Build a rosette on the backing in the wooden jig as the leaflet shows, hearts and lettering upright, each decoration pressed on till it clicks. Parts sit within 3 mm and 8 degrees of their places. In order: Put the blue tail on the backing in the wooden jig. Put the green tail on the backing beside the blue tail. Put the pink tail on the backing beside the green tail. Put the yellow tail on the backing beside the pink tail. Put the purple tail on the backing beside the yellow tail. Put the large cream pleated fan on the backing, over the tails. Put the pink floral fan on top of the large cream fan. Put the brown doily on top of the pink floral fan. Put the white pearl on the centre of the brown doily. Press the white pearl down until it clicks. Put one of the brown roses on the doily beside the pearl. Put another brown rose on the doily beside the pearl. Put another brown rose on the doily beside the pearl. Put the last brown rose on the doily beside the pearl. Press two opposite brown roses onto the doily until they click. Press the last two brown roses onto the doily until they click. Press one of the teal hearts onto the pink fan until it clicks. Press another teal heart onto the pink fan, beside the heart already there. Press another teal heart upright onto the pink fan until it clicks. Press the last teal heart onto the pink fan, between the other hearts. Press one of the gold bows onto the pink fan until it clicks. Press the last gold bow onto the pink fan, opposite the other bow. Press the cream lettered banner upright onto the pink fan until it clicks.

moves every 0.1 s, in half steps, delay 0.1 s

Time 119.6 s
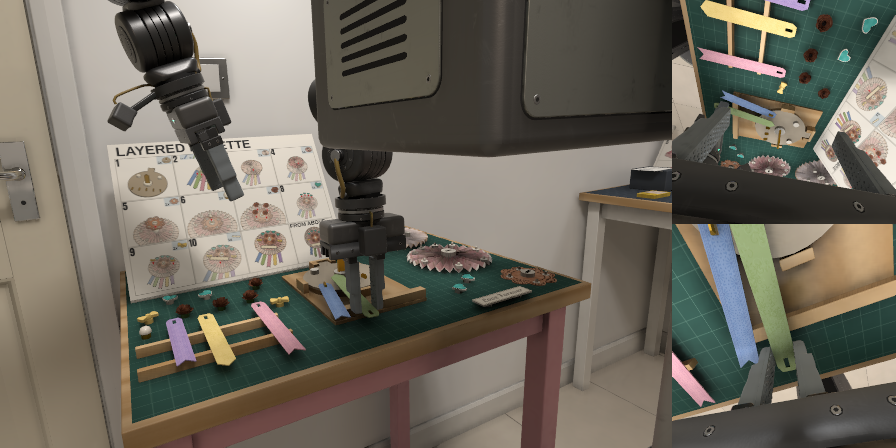C513 R507564388502600494594500533022e542470434 L459523401528595514455500590110e399440347

R500486500
hold
R500496502
hold
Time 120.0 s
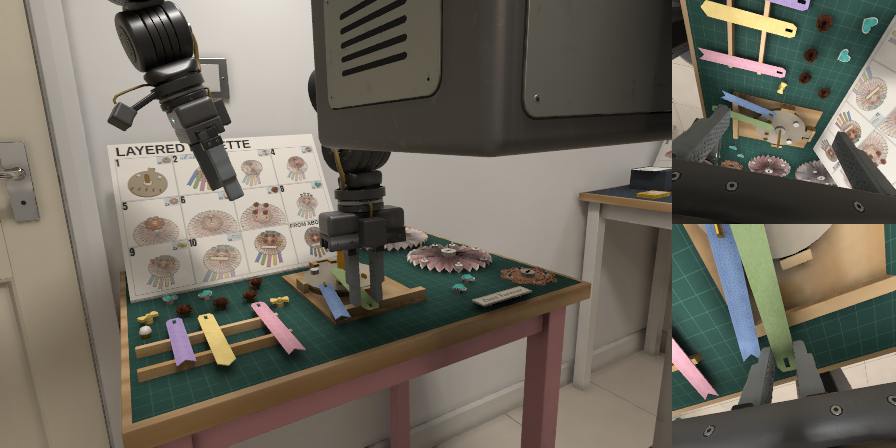C513 R507562388502600494594500533022e542468434 L459523401528595514455500590110e399440347

hold
hold
R502504500493498496500e503498503
R504508501487498495500
R504510501
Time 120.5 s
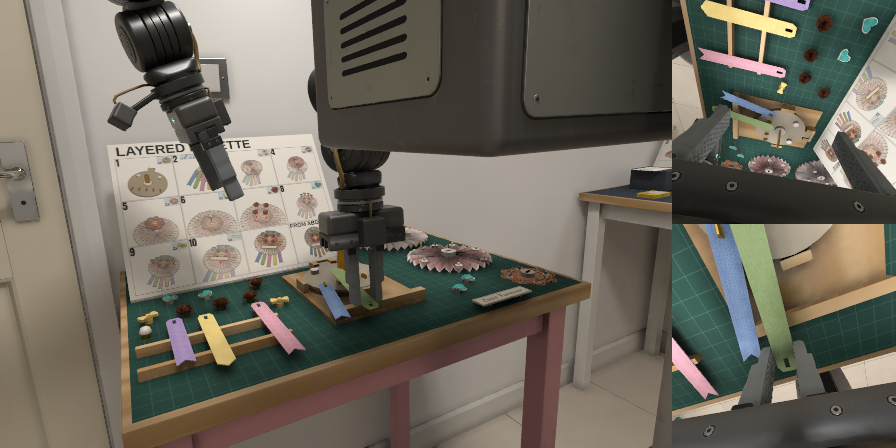C513 R507562388503600492594500533022e542468434 L459522401528595514455500590110e399440347

R502510500
R500508500498500500500
R500508498
R500508498
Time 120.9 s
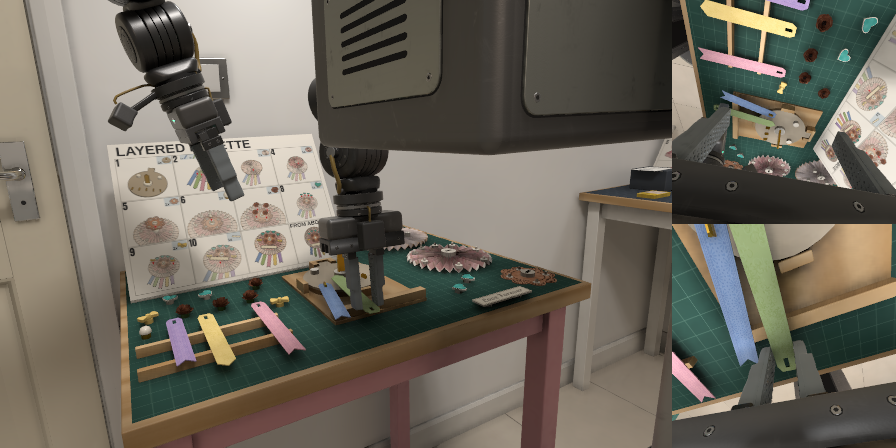C513 R508564389505599488594500534022e544469435 L459523401528595514455500590110e399440347

R500506500
hold
hold
hold
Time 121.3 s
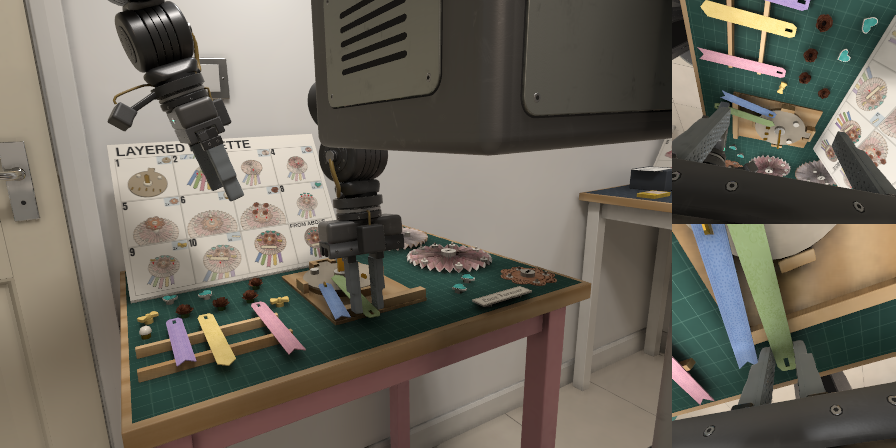C513 R508565389505599487594500534022e544470435 L459523401528595514455500590110e399440347

R500494500
R500486500
R500482500
R500484500
R500490500
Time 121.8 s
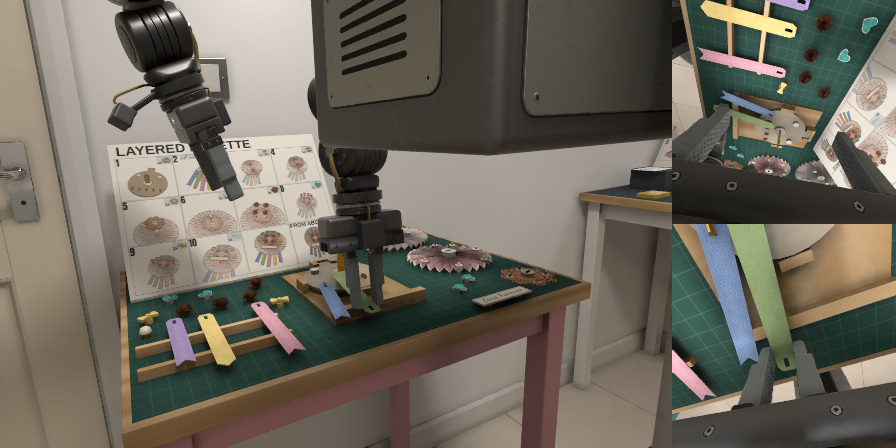C513 R508563389505599487594500534022e544469436 L459523401528595514455500590110e399440347

hold
hold
hold
R500492502501488502500
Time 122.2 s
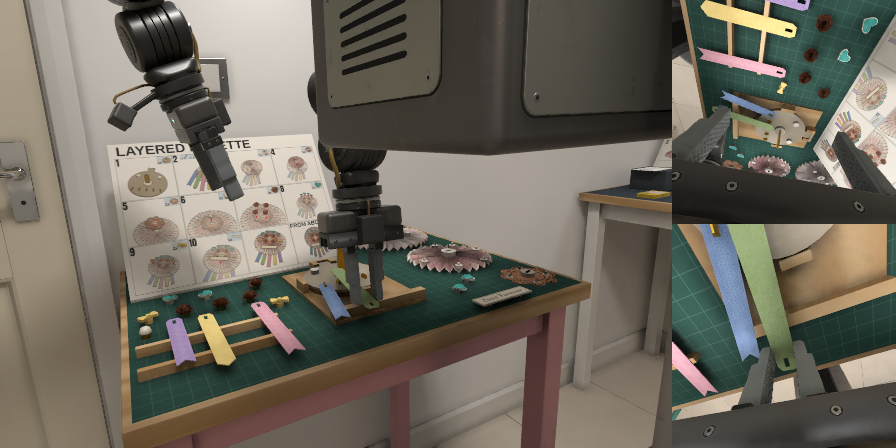C513 R508562389505599487594500534022e544468436 L459523401528595514455500590110e399440347

R498484508501470504500
R494480515502442509500
R493484523504416511500
R490486526506400512500
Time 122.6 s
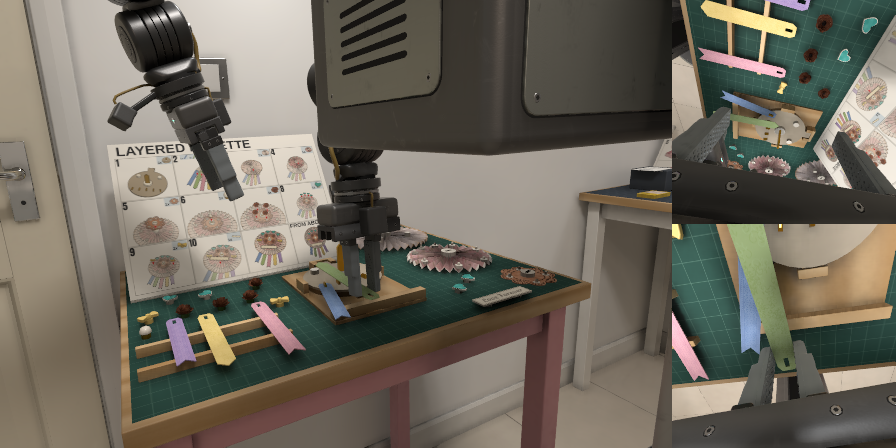C513 R507559391504599490581503559022e544465436 L459523401528595514455500590110e399440347

R489486528506394512500e491456494
R489486530506392510500e491452494
R489486530506390508500
R489490528507390506500
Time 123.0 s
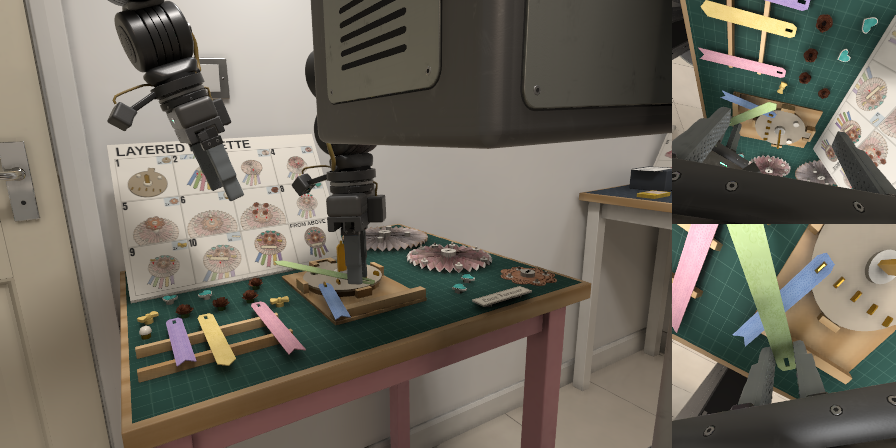C513 R505556397502600496519503598022e542456435 L459523401528595514456500590110e399440347

R489494528507392506500
R489500530509392504500e497484495
R489506530510392502500e499496498
R489512528510390500500e501512502
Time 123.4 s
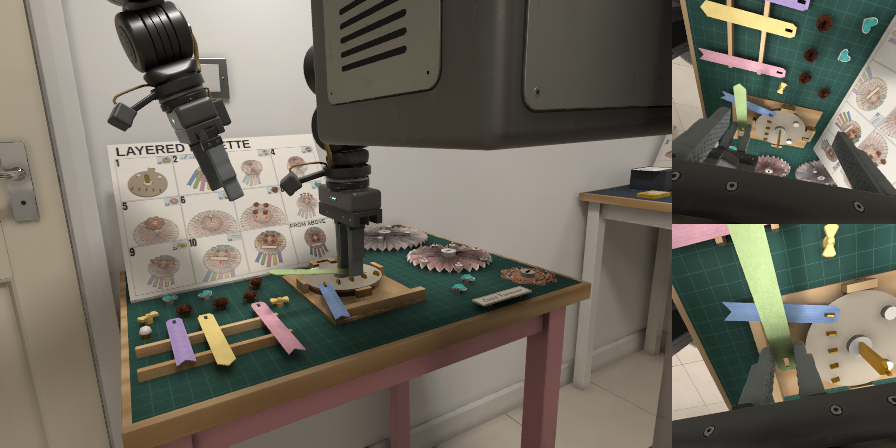C513 R502556403499600503446497584022e540450433 L459523401528595514455500590110e399440347

R489514528511392498500e498514500
R491518529512392494500e500522502
R489516528512394494500e498520500
R490514524512404494500e501522502
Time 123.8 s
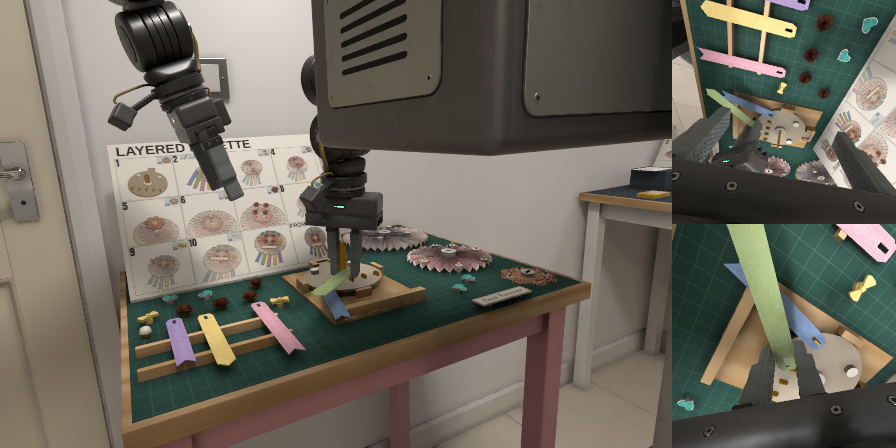C513 R500559409497600509403495523022e540453433 L459522401528595514455500590110e399440347

R493514521510418494500e501516502
R496512516508440494500
R497510512505462497500
R499508504502482499500
